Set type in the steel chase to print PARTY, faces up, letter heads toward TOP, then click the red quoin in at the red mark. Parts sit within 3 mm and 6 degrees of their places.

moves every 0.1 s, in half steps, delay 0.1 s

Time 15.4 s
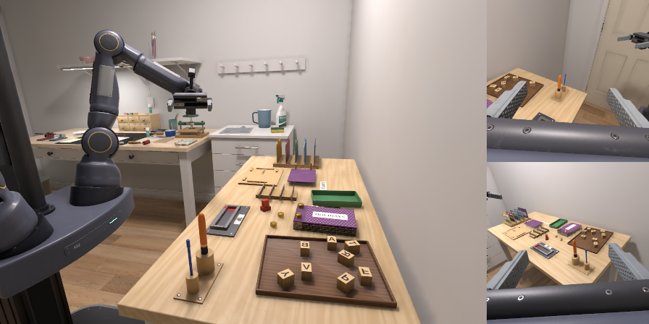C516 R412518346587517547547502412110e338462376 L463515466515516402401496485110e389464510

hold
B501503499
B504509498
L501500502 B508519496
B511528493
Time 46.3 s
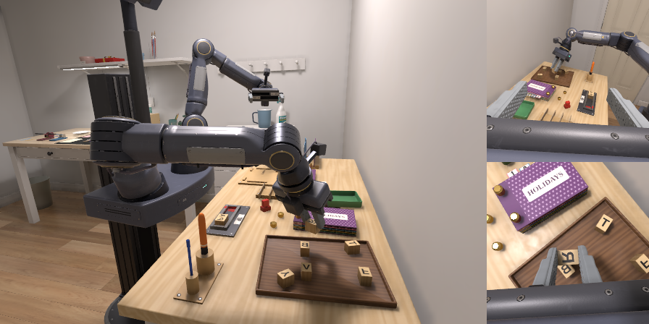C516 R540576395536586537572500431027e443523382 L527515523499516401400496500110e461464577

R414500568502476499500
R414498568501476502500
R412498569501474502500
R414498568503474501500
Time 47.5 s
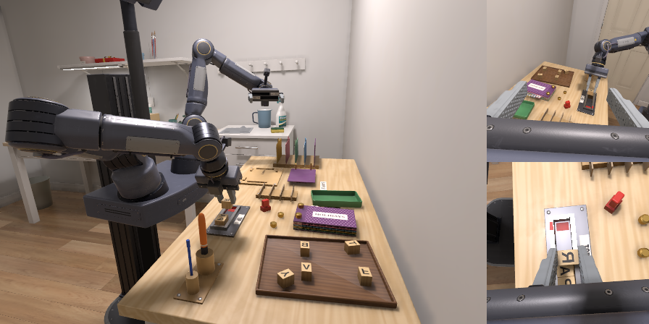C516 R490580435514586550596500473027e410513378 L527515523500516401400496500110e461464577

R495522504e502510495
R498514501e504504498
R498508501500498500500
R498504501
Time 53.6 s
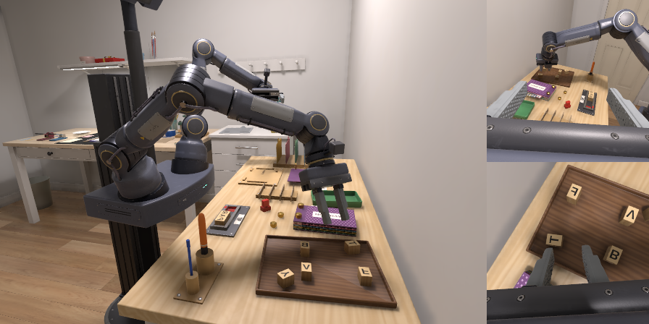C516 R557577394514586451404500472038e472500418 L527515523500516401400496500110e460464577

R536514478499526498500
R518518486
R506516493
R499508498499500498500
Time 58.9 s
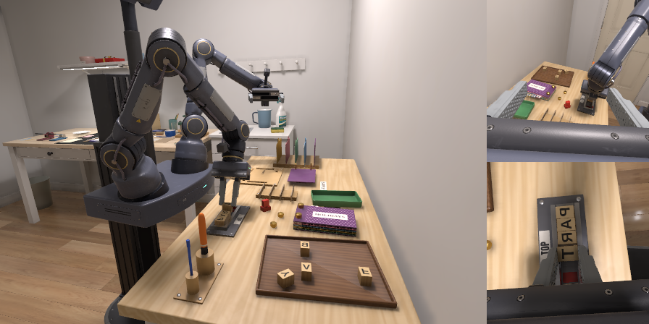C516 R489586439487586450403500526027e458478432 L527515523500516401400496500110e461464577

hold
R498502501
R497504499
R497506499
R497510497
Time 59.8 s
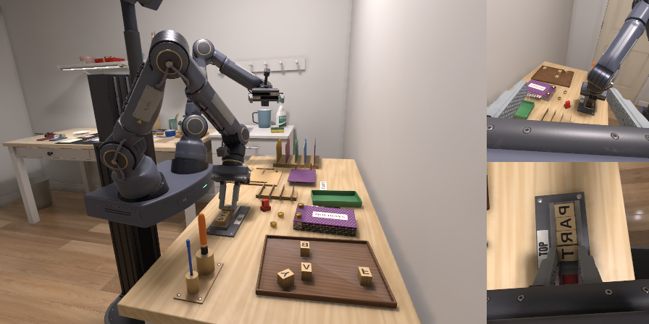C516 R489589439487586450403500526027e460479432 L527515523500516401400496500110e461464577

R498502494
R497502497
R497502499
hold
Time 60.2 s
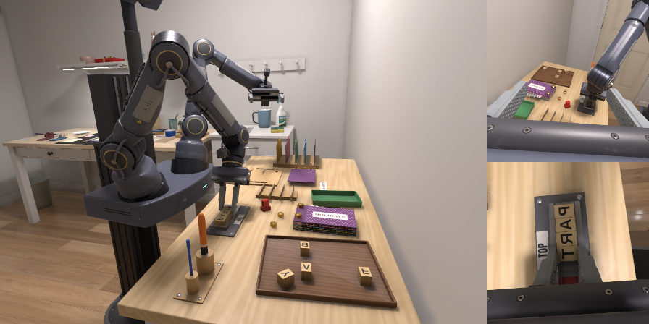C516 R489589438487586450403500526027e460480432 L527515523500516401400496500110e461464577

hold
hold
R497500499500500500511
hold
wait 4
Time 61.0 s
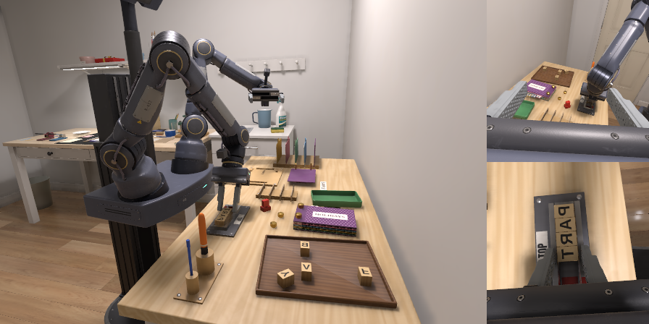C516 R489590438487586450403500526038e460480432 L527515523500516401400496500110e461464577

R500490500
R500476500
R502460490500498500500
R508448473500492500500
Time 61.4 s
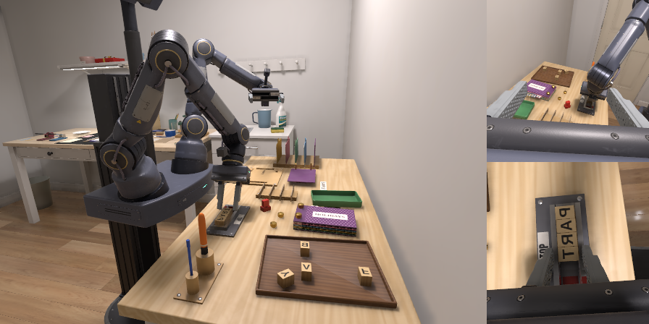C516 R489587438487586450403500526038e459479432 L527515523500516401400496500110e461464577

R522448449500484500500
R534462422500476500500
R539480409500472500497
R541490404500470500500
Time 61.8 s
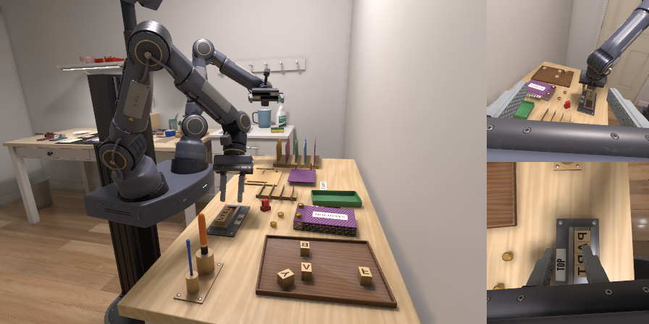C516 R494577427492586449401500514038e449474427 L527515523499516401400496500110e461464577

R545496402500470500500
R544500405501470497500e481512460
R545500402501470497500
R542498401499470498500
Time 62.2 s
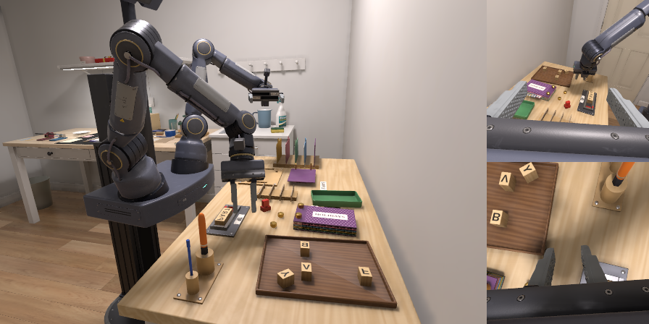C516 R504577406504586449400500492035e444476419 L527515523500516401400496500110e461464577

R543498403500470500500
R544498405500470500500
R543502407499470498500
R542504410499470498500
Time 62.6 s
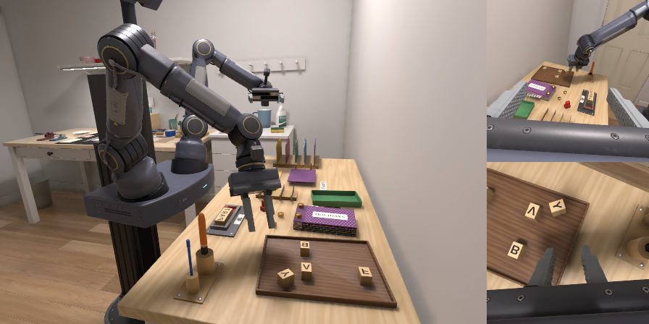C516 R514576385514586452405499470035e442479411 L527515523500516401400496500110e460464577

R536508421500476500500
R529514437500484500500
R519520459499490498500
R507520482
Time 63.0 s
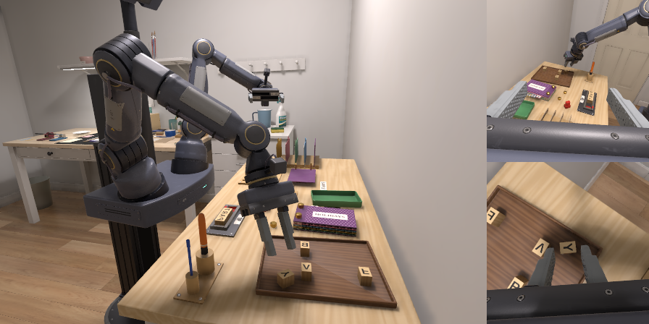C516 R522578367522586455411499454035e443486404 L527515523500516401400496500110e460464577

R500516496
hold
hold
hold
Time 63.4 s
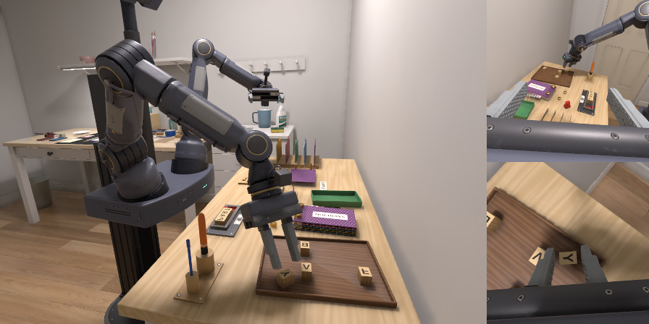C516 R523582364524586455412500452035e444488402 L527515523500516401400496500110e460464577

hold
hold
R499508503
R499520503
R498528501
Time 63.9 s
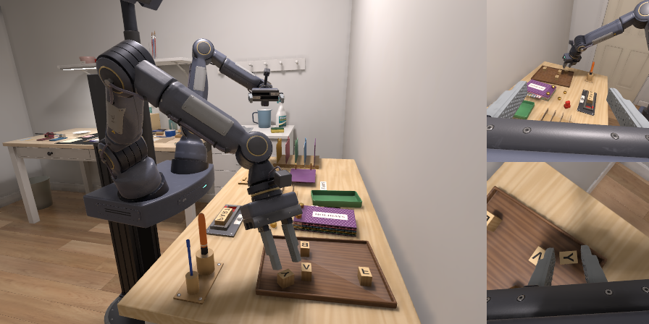C516 R523583365524586455412500452035e444488402 L527515523500516401400496500110e460464577

R498530501
R498524501
R498516501
R500506500
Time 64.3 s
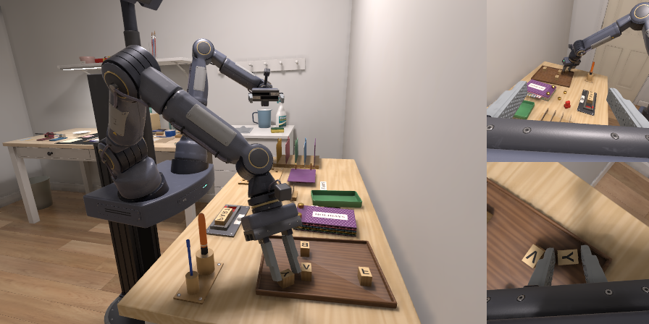C516 R523589365524586455412500452035e447491401 L527515523500516401400496500110e460464577

hold
R498498501
R498498501502500499489
hold
R498498501500500500500
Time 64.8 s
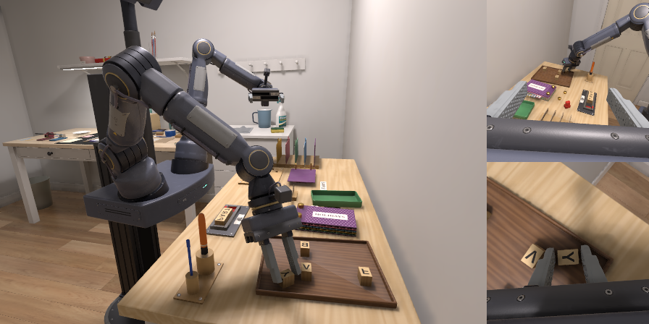C516 R523590365524586456412500452035e447492401 L527515523500516401400496500110e460464577

R498498501
hold
hold
hold
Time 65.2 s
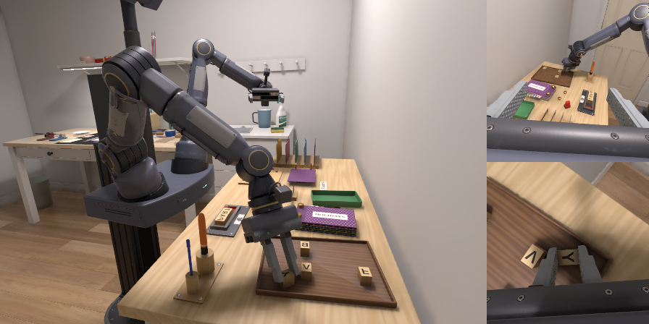C516 R523590365524586456412500452028e447492401 L527515523500516401400496500110e460464577

R498498501500500500496
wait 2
R498482501
R499464503
R497448519500490500500
R495442535500478500500
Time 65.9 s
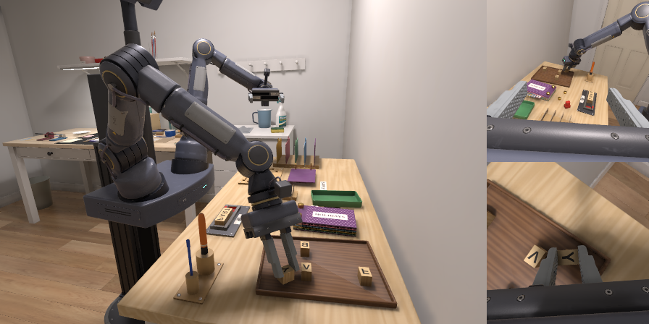C516 R523586365524586456412500452027e446490402 L527515522500516401400496500110e460464577

R493454553500460500500
R492476567500446500500
R492488573500442500500
R491494576500440500500
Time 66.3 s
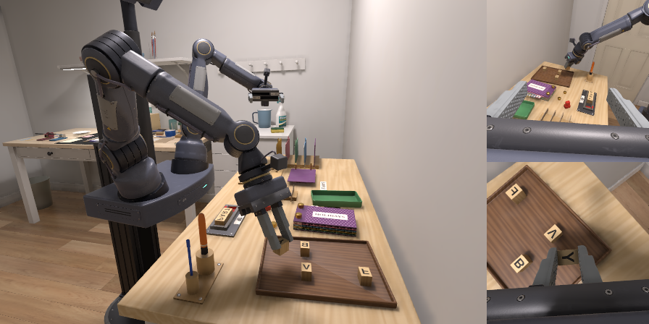C516 R522577376535586464429500430027e436483404 L527515523499516401400496500110e460464577

R490498576502438499500
R488498577502438499500
R486498574500440500500
R482500575500440500500
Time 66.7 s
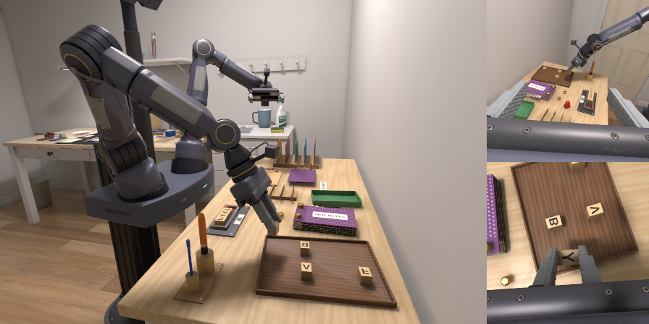C516 R520576393548586484468500405027e427481402 L527515523499516401400496500110e461464577

R479500572500440500500
R475500572501438502500
R469500570503438501500
R465498570502438499500
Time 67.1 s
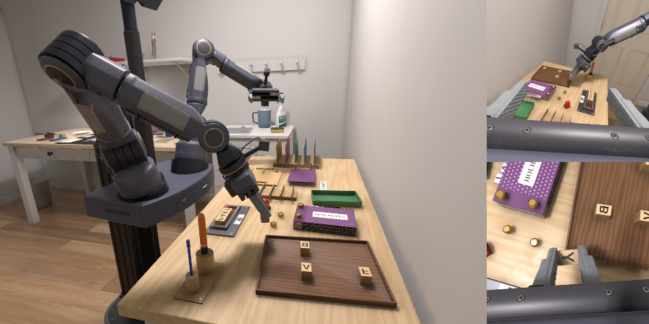C516 R516576409550586506513500401027e420485396 L527515523499516401400496500110e461464577

R462498569500438500500
R460500568500438500500
R456500565500438500500
R453500562500438500500
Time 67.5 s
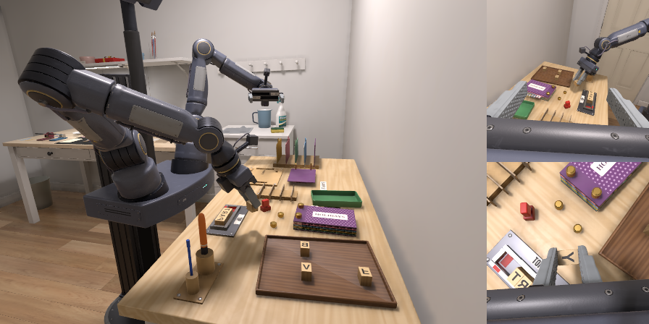C516 R508576424542586528556500417027e414494388 L527515523499516401400496500110e461464577

R452502560500438500500
R454504559500440500500
R457508556500446500500
R460512552500454500500
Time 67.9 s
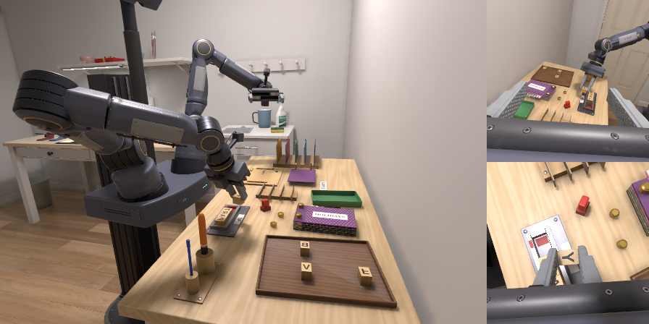C516 R498577437525586544587500451027e414503383 L527515522499516401400496500110e461464577

R470522537500472500500
R482530523501486502500
R491526510
R497520503
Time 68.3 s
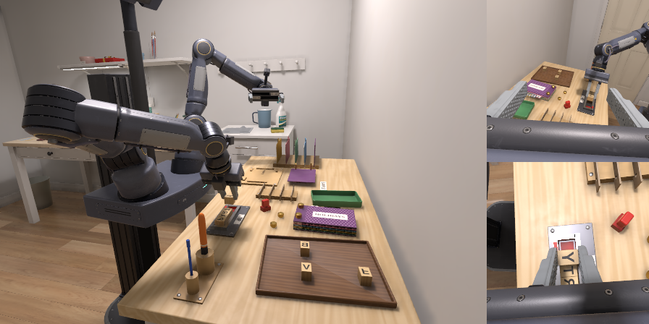C516 R491582445513586549597500474027e418509380 L527515523500516401400496500110e461464577

R498512501
R498508501
R498504501
R500502500499500498500
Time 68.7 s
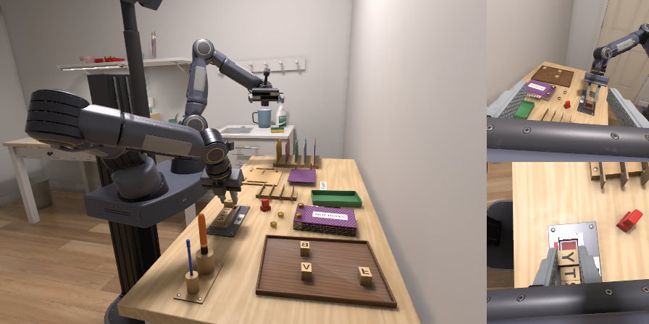C516 R491585446513586549597501474027e419510380 L527515523500516401400496500110e461464577

hold
R498500501
hold
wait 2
R499502498
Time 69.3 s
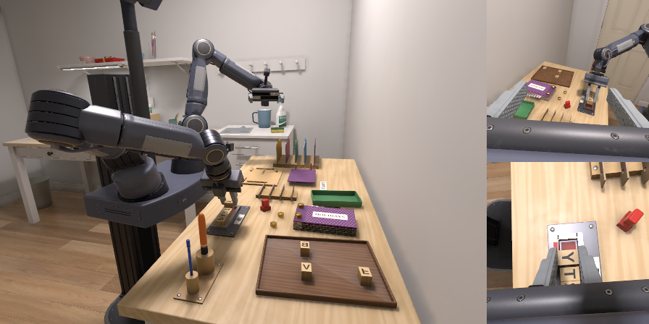C516 R491586446513586549597500474027e419510380 L527515523500516401400496500110e461464577

R499506498
R499508498
R497508499
R497508499
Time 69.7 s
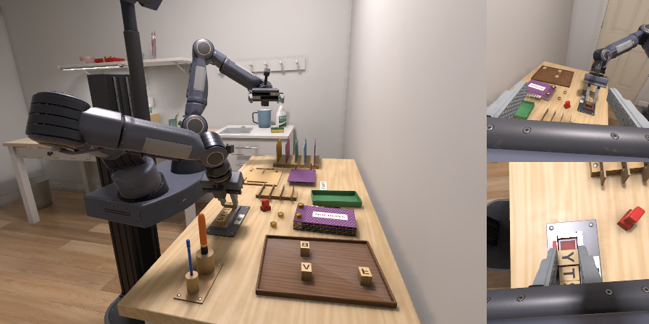C516 R491587445513586549597500474027e419511379 L527515523500516401400496500110e461464577

R497510499
R498506496
R498502496
R497502499
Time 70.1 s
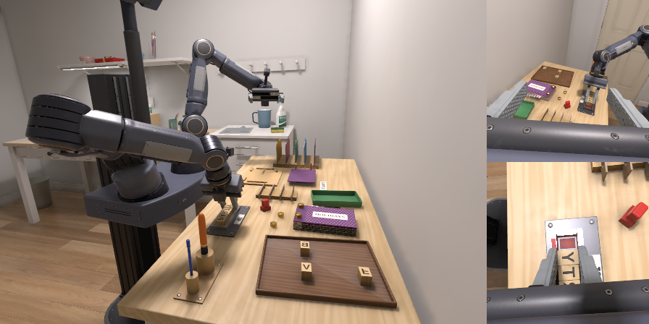C516 R491589445513586549597500474027e419512379 L527515523500516401400496500110e461464577

R497504499
hold
hold
R497500499500500500511
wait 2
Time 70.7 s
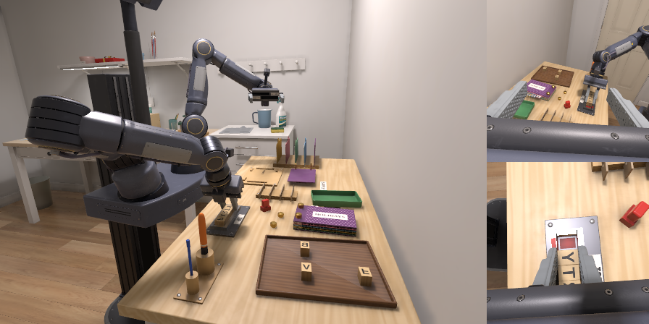C516 R491590445513586549597500474027e419513379 L527515523500516401400496500110e461464577

hold
hold
hold
R500496500
R500482500
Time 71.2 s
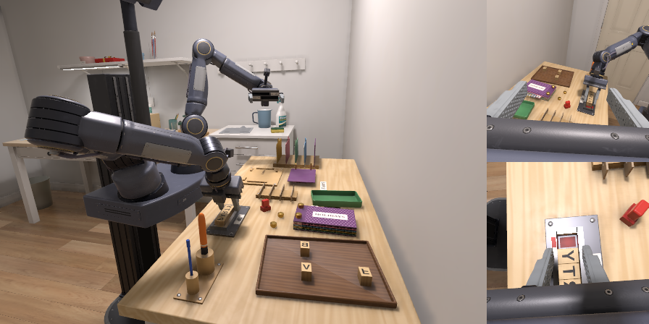C516 R491590444513586549597500474038e419513379 L527515522500516401400496500110e461464577

R498468501500504500500
R501464502498520501500
R503468503498536501500
R508472503498548501500
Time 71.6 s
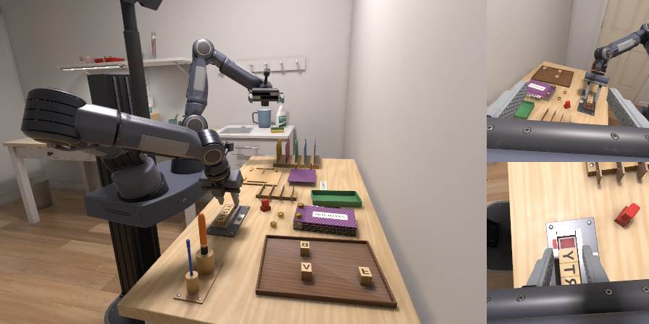C516 R491584444516587547595500468038e417508380 L527515522500516401400496500110e461464577

R512476503498556501500
R515480504498560501500
R518482505498560501500
R522486506498560501500
